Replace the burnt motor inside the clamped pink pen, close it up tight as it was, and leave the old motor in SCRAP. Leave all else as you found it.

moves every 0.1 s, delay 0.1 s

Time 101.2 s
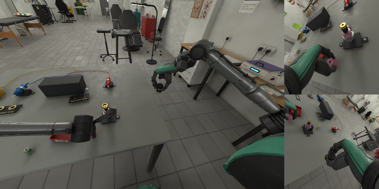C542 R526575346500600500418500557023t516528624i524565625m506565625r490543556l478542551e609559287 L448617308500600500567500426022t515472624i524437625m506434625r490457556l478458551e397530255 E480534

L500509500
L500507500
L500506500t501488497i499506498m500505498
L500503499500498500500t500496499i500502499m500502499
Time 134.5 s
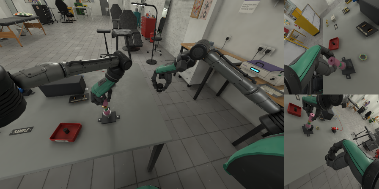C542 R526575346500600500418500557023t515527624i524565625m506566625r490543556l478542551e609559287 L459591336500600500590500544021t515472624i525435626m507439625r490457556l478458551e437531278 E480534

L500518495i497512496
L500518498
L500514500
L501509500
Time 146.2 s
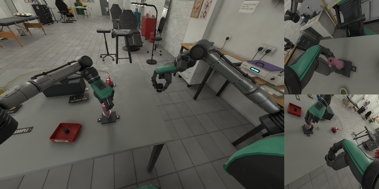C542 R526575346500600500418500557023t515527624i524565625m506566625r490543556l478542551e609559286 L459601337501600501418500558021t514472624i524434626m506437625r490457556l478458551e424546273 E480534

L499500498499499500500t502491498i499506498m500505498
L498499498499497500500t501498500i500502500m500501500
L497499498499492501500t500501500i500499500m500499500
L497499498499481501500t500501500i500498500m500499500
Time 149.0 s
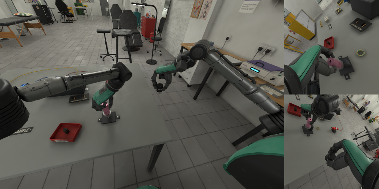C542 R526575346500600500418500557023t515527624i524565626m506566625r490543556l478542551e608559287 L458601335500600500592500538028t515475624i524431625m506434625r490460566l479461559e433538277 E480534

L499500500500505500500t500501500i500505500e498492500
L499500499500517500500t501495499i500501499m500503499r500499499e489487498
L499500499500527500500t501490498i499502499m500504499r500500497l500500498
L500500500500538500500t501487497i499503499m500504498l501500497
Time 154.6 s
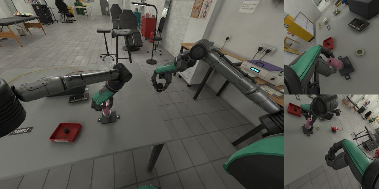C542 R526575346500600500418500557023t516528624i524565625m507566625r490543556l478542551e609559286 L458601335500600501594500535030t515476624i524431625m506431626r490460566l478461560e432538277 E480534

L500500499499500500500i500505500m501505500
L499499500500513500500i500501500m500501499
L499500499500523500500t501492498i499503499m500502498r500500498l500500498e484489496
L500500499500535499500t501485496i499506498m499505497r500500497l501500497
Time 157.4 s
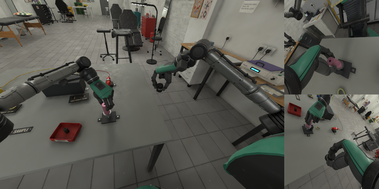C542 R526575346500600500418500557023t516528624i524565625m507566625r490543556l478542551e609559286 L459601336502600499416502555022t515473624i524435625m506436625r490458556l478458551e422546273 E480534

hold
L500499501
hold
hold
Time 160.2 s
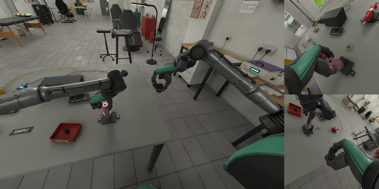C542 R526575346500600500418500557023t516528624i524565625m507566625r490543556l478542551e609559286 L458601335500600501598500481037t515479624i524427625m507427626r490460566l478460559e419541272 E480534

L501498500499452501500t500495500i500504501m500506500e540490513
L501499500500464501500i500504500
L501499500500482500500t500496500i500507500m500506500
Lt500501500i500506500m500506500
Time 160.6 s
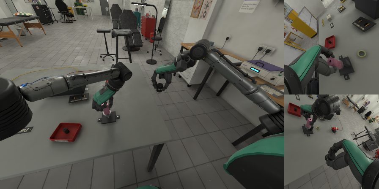C542 R526575346500600500418500557023t516528624i524565625m507566625r490543556l478542551e609559286 L458601335499600500592500538030t515476624i524430626m507433626r490460566l478460559e435538277 E480534

L499500500500502500500i500506500m500506500
L499500499500502500500t500498499i500502499m500501499
Lt502482496i499506498m499505497r500500498l501500499
Lt503469490i498511496m499511494r500500497l500500497
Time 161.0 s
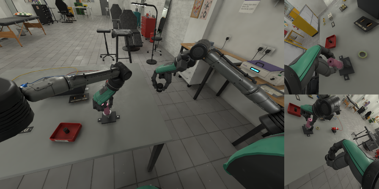C542 R526575346500600500418500557023t516528624i524565625m507566625r490543556l478542551e609559287 L458601335500600500591500541025t515477624i524436626m507438626r490460566l478460559e435539278 E480534

L500500500500502500500t503473492m499510496l501500497
L499499500500509500500t503472490i498513495m500511495r500500497
L499499499500519500500t502475492i498512496m500510496r500500497l501499498
L499499499500531500500t502476492l500500498e480486495
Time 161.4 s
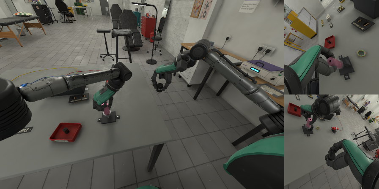C542 R526575346500600500418500557023t516528624i524565625m507566625r490543556l478542551e609559286 L459601335500600500594500534021t515473624i524436625m506438625r490460562l479460556e434538277 E480534

L499499500500540500500r500500497l500500498
L499499499500548499500l500500498
L499500499500553499500t503473490i498513496m499511495r500499497l500499498e461483483
L499500499500555500500t503470488i498515495m499513494l500499498
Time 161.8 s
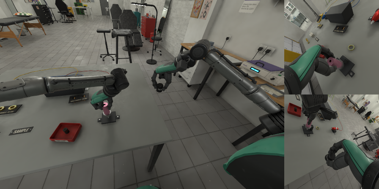C542 R526575346500600500418500557023t516528624i524565625m507566625r490543556l478542551e609559286 L458601335500600500599500484021t515473624i524436625m506438625r491460559l479460554e424533274 E480534

Rt501514496i499494499m499493498 L499500499500555500500t503467486i497517494m500514493e461485477
L499500500500555499500r499499499l500499499
L499499500500555499500t502468487r499499499l500499499e462493471
L499499500500555499500i497518494
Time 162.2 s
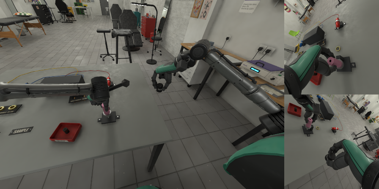C542 R526575346500600500418500557023t516528624i524565626m506566626r490543556l478542551e609559286 L458601335500600499551500414021t516472624i524435625m506437625r490459557l478459552e408527265 E480534

L500500500500553499500e472496473
L500500499500545499500m499516493r500499499
L500499499500536499500
L500500500500528499500
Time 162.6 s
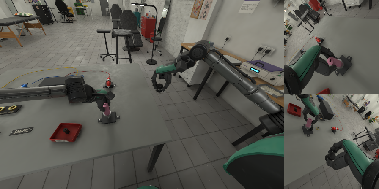C542 R526576346500600500418500557023t516528624i524565626m506566626r490543556l478542551e609559286 L458602336499600500484500401021t515471624i525434626m507437625r490458556l478458551e397526255 E480534

L500500499500523499500
L500499499500521499500
L500500499499520499500
L500500499499520499500
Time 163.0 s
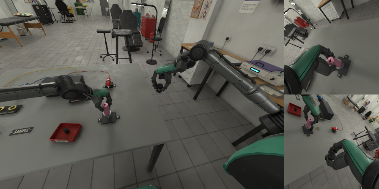C542 R526576346500600500418500557023t516528624i524565626m506566626r490543556l478542551e609559286 L458602336499600501452500412021t515471624i525435626m506437625r490458556l478458551e395527253 E480534

L500499499499520499500
L500499499499520500500
L500499499499520500500e502512504
L500499499499520500500
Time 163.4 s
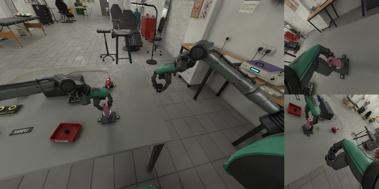C542 R526576346500600500418500557023t516528624i524565626m506566626r490543556l478542551e609559286 L458602336499600501429500429021t514471624i525435626m506436625r490458556l478458551e394532252 E480534

L500499499499520499500
L500499499499520499500
L500499499499520500500i496519493r500499500
L500499499499520500500
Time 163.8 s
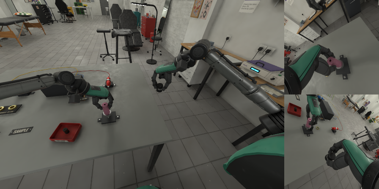C542 R526575346500600500418500557023t516528624i524565626m506566626r490543556l478542551e609559286 L458601336500600501412500452021t515471624i525434626m506436625r490458556l478458551e396537254 E480534

L500499499499521500500e511507511
Rt500513496i499493498 L500499499499521500500
L500499499499521500500
L501499499499520500500
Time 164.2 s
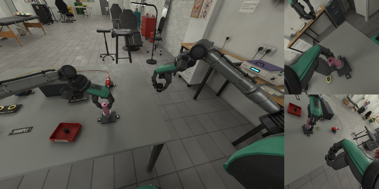C542 R526575346500600500418500557023t515528624i524565626m506566626r490543556l478542551e609559286 L458601336500600501402500479021t516471624i524434626m506437625r490457556l478458551e400540258 E480534

L501499498499520500500
L500499497499521500500
L500499497499520500500i497521492m500513493e518500513
L500499497499515500500
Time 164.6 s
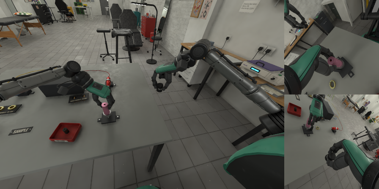C542 R526575346500600500418500557023t515528624i524565626m506566626r490543556l478542551e609559286 L458601337500600501400500508019t516471624i523434626m506439625r490457556l478458551e406543263 E480534

L500499496499510500500
L500499496498508500500
L499499496498507500500
L499499496499507500500t500470487m499512494
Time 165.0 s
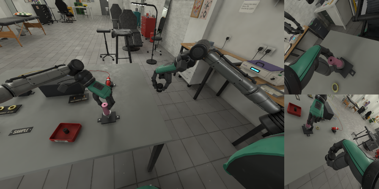C542 R526575346500600500418500557023t515528624i524565626m506566626r490543556l478542551e609559286 L459602337500600501402500522019t517471624i523434626m506440625r490457556l478458551e410543267 E480534

L499499496499507500500
L499499496499508500500
L500499496499507500500
L500499496499507501500t499471488i499522492
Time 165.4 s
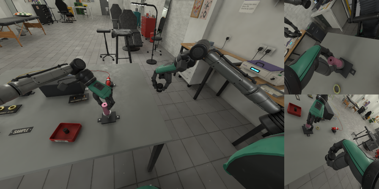C542 R526575346500600500418500557023t515528624i524565626m506566626r490543556l478542551e609559286 L459602337501600501405500531019t517470623i522433626m505440624r490457556l478458551e413544268 E480534

L500499496498508501500
L499499496498508500500
L500499498500499500500t497470488m501510495
hold
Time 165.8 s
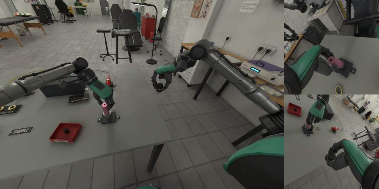C542 R526575346500600500418500557023t515528624i524565626m506566626r490543556l478542551e609559286 L459602337500600501408500539019t518471624i523433626m505441624r490457556l478458551e417544270 E480534

hold
L499499498t495470487
hold
L500499499500500500500
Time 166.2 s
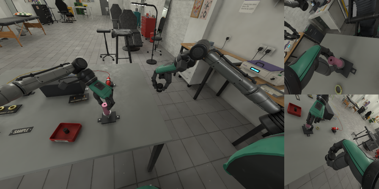C542 R526575346500600500418500557023t515528624i524565626m506566626r490543556l478542551e609559286 L459602337500600502406500535019t518471624i524433626m506441624r490457556l478458551e415544270 E480534

Lt503475490i497522492
Lt513478491i497521493m499511495
hold
hold
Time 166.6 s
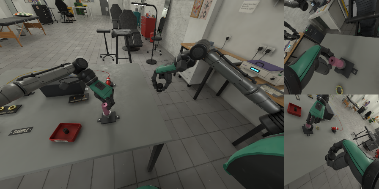C542 R526575346500600500418500557023t515528624i524565626m506566626r490543556l478542551e608559286 L460602338501600503407500536000t505457618i526436625m506447622r490457556l478458551e415544270 E480534

L496499497499498500500t512487495i496516495m499505497r500500501l500500501
L496499496499497501500t510504502i497503498m500492501r500502504
L496499496499497501500t510521505i499492500m500480503r500502508l501503505
Lt510524505i499489500m501479503r500501504l501502504
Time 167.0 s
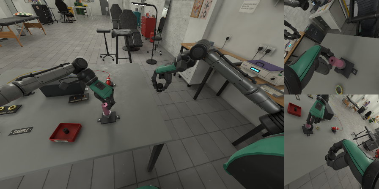C542 R526575346500600500418500557023t515528624i524565626m506566626r490543556l478542551e608559286 L460601338500600502406499534005t505459619i525435625m506443623r490458559l478458552e415544269 E480534

Lt512523504i499489500r500500502l500501503
Lt505511501i499494500r500500502l500500502
Lt501502500i500499500
Lt498498500l500500502
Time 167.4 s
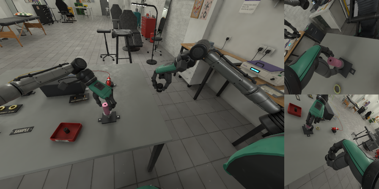C542 R526575346500600500418500557023t515528624i524565626m506566626r490543556l478542551e609559287 L459601337500600502405499533046t517485625i524424625m506425625r490459563l478460556e414544269 E480534

Li500501500r500500502l500500502
hold
Rt502517495i498491497m500491496 L499496500r500501501
Rt502519494i498490497m500490496 L500488500t500499500l501500501
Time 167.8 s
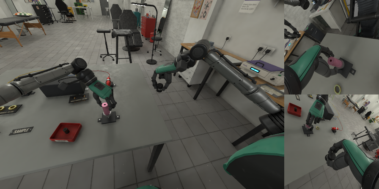C542 R526575346500600500418500557023t515528624i524565626m506566626r490543556l478542551e609559287 L459601337500600501405499533043t515482625i524425626m507424625r490459566l478460559e414544269 E480534

R497499499 L499477500500498500500
R489499498 L497467498500495500500
R477499496500499500500 L491462494500489500500e478481487
R463499493500497500500 L478465487500480500500e462481473
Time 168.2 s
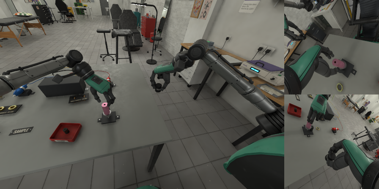C542 R523575346500600500418500557022t515528624i524565626m506566625r490543556l478542551e607559287 L458591337500600502404499528042t515482625i524425626m507424625r490460566l479460559e412541268 E480534

R453499491500496500500 L465472480500472499500e450485458
R446499490500496500500 L457481474500466499500e447490446
R443499490501495500500 L455487473499462499500e453492441
R443499489501495500500t502520494 L456492473499461500500e461493438
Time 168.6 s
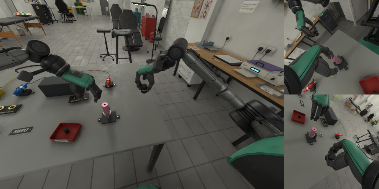C542 R504575342500600499415500552022t515528624i524565626m506566625r490543556l478542551e595565297 L444581328499600502401500487042t515482625i524425626m507424625r490460566l479460559e394534253 E480534

R444499489500495500500t502522492i498488496m500489495 L458493474499461500500e469494438
R444500490500494500500t502525491i498487496m500487495 L459494474499461500500e476494439
R443501490501494501500t503527490i498486495 L458494474499461500500e483497443
R443504490501495501500 L456494473499461500500e488499443
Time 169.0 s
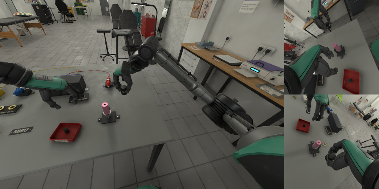C542 R481575338501600500411501545022t515528624i524564626m506566625r490543556l478542551e575567305 L426578318499600501423500436042t515482625i524425626m507424625r490460566l479460559e381531228 E480534

R448507491501497501500m500486494 L455493473499462500500e493501446
R459514492500498500500 L456494473499466499500e497503451
R472518495 L459494476499473500500
R486520498 L469496481499481500500
